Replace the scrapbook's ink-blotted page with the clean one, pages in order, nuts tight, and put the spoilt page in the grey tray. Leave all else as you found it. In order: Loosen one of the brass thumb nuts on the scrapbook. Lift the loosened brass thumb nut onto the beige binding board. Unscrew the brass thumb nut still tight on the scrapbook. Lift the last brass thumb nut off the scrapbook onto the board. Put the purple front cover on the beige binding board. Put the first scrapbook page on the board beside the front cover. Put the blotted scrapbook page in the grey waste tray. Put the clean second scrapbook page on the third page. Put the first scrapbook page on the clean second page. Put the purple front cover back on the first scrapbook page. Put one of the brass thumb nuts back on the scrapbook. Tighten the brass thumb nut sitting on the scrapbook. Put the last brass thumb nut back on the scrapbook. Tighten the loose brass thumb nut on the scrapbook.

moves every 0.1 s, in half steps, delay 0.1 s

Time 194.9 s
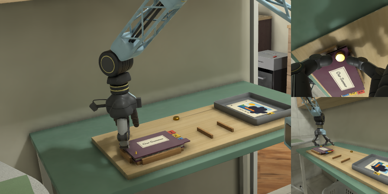C518 R470630532500600500493500600031t500471658i530624657m500526660r470625657e548492480

R500498500500396500500
R501500498498394499500
R502500501498394499500
R502500501498396499500e518500540
R500498500497396501500
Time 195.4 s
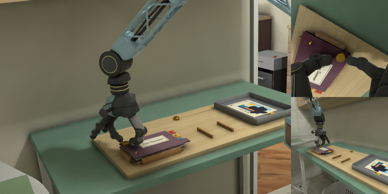C518 R470630532500600500416500554031t500471658i530624657m500526660r470625657e553491491

R500500500497396501500
R500498500499394502500
R501500498500394500500
R501500498500394500500
R502500501498396499500
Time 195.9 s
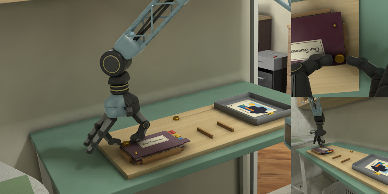C518 R470630531500600500406500465031t500471658i530624657m500526660r470625657e558491502

R502500501498396499500e516510539
R500498500500396500500
R498498499499398502500
R500500500497400501500
R502500501498400499500
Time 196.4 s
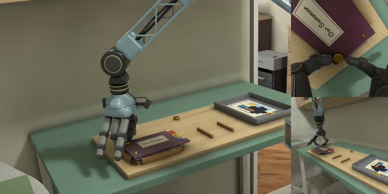C518 R470630532500600500470500404031t500472658i530624657m500526660r470625657e563493512

R501500498500400500500
R500498500500400500500
R502500501500398500500
R500500500500416500500
R498500499499454502500
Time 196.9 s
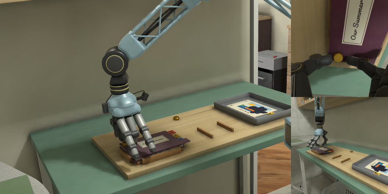C518 R470630532500600500556500417031t500472658i530624657m500526660r470625657e567498523

hold
hold
R501500498
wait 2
R502502501t500503500m500497500
Rt500505500m500495500
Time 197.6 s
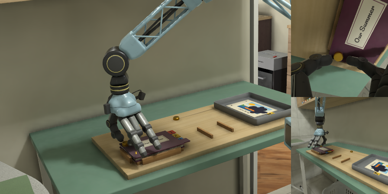C518 R470630532500600500565500424031t500472658i530624657m500526660r470625657e568499525

hold
R500500500t500504500m500495500
Rt500503500m500495500
Rt500498500m500495500
Rm500495500
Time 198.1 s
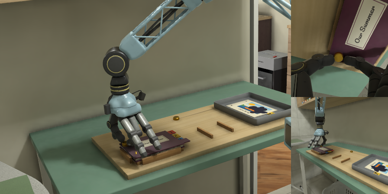C518 R470630532500600500565500424020t500476658i530624657m500519660r470625657e568499525

Rm500495500
R500500500t500501500m500499500
Rt500505498i500498502m500495497r500497503
Rt500510496i500493506m500488493r500493506
Rt500514493m500480488r500493506
Ri500492506m500479487r500492506
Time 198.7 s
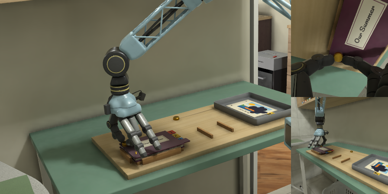C518 R470630532500600500565500424017t500476658i530622659m500516660r470622659e568499525

Rt500515492i500492506m500477486r500492506
Ri500492506r500492506
Rt500515492i500511491r500511491
Ri500511491r500512490
hold
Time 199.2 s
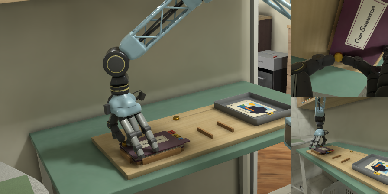C518 R470630532499600500565501424016t500477658i530614666m500516660r470614665e568499525

Ri500505495r500505495
hold
hold
hold
hold
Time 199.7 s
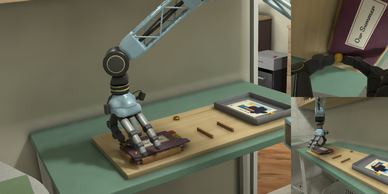C518 R470630532499600500565501424016t500477658i530626655m500516660r470626655e568499525

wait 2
R500502500500540500500
R500502500500578500500
R502502501501600498500
R502502501499602497500
R502502501500602500500
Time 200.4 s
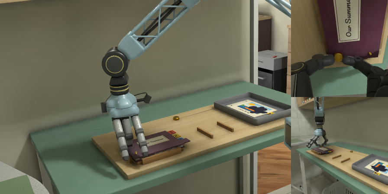C518 R470630532500600500519500402016t500477658i530626655m500516660r470626655e566497520

R502502501500604500500e481482453
R504502502500604500500
R504502502500606500500
R504502502500606500500
R504502500501606498500
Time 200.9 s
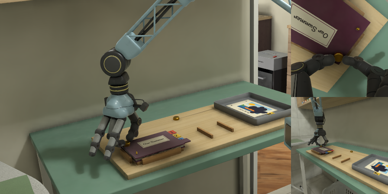C518 R470630532500600500434500425016t500477658i530626655m500517661r470626655e561493510

R504502500501606498500
R504502500501606498500
R504502500502606501500
R505502498502604501500
R505502498500604500500
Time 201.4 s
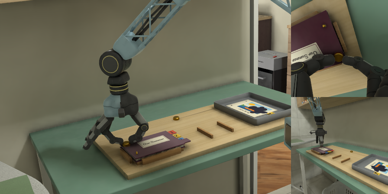C518 R470630532500600500400500507016t500477658i530626655m500517661r470626655e556491499

R503502497500606500500
R503502497501606498500
R503502497501606498500e476504449
R501502498500606500500
R501502498502606501500
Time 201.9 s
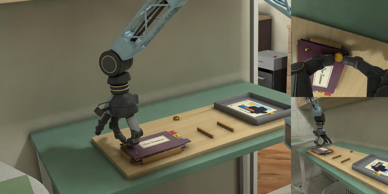C518 R470630532500600500445500584016t500477658i530626655m500517661r470626655e552491489

R501502498503606499500
R501502498501606498500
R498502499500604500500
R498502499502600501500
R498500499503592499500
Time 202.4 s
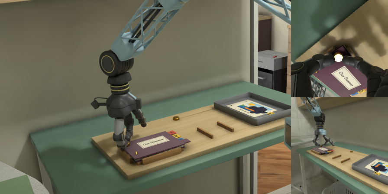C518 R470630532500600499533501595016t500477658i530626655m500517661r470626655e547493478

R498500499501588498500
R498502499500584500500
R500502500500560500500
R500500500502528501500
hold
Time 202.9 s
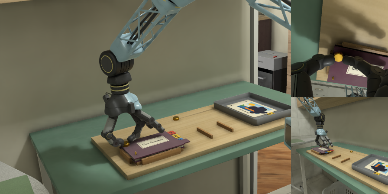C518 R470630532500600500583500556016t500477658i530626655m500517661r470626655e543496470

R500500500500500500500
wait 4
Rt500513492m500479487
Rt500506497m500490495
Rt500499500m500499500
Rm500501500
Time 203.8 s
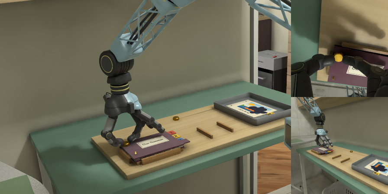C518 R470630532500600500583500556016t500477658i530626655m500517661r470626655e543496470

Rt500499500
Rt500498500m500502500
Rt500497500m500505500r500500501
Rt500495500i500499501m500507500r500499501
Rt500497499m500506499
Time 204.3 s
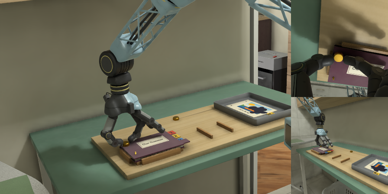C518 R470630532500600500583500556022t500475658i530626655m500520661r470627655e543496470

Rt500500499m500503499r500499501
Rt500501500
hold
Rr500499501
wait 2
R509482510500494500500t500498500m500503500
R521466526500484500500t500497500
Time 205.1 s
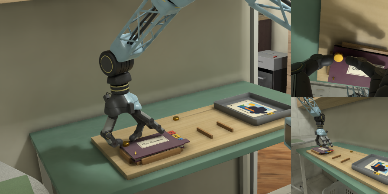C518 R470630532500600500583500556028t500473658i530625656m500524660r470625657e543496470

R542470559500464500500
R562488585500448500500
R574500603498438499500
R579498607498434499500
R580498609500432500500
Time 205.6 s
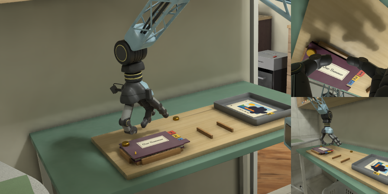C518 R483626550500600500555500583033t500471658i530625656m500527660r470625657e550490482

R578500609499432502500
R578500609499432502500
R580500609500434500500
R578500609500434500500
R578500604500434500500e546508576
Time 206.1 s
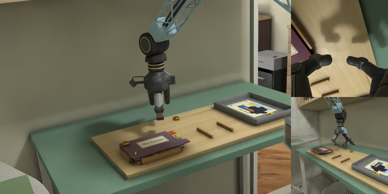C518 R503626578500600500499500600033t500471658i530625656m500527660r470625657e562488504

R571506595500438500500
R558514579500448500500
R536528550500468500500
R518536525
R502528505
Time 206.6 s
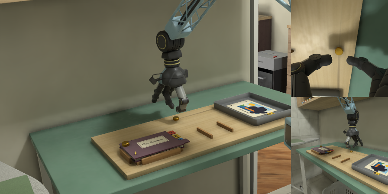C518 R517630597500600499457501590033t500471658i530625656m500527660r470625657e572492521

R500512500
hold
hold
hold
R498510499
R496520498
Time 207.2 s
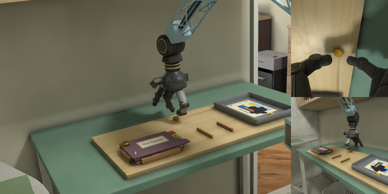C518 R517632598500600500458500591033t500471658i530625656m500527660r470625657e571494522

R494526498
R498522499
R501512498
hold
hold
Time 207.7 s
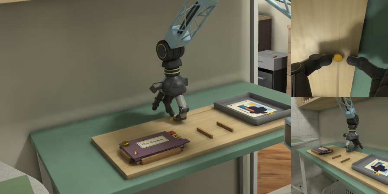C518 R517637597500600500458500591033t500471658i530625656m500527660r470625657e570496524

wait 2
Rt500505500m500497500
Rt500507500m500495500
Rm500495500
Rm500495500
Rt500502500m500495500
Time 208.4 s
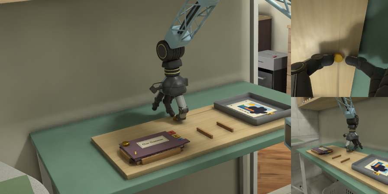C518 R517637597500600500458500591024t500476658i530625656m500523660r470625657e570496524

Rt500502500m500495500
Rt500503499m500495500
Rt500504499m500495500
Rt500501499i500499501m500498499r500499501
Rt500503497i500495504m500495496r500494505
